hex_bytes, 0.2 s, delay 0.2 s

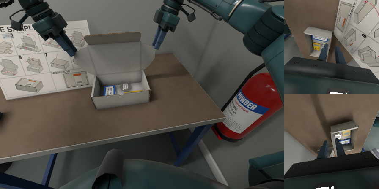R 60 206 511, -33 94 -5, 18 1 -98, 24. L -274 208 454, 32 94 5, -17 0 99, 24. Base. Head -11 45. Camera 1206, 0 70 71, 100 0 0

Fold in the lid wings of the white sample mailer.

8057F58087FB80180CD538037FE8078068057E0D5D800800800800800
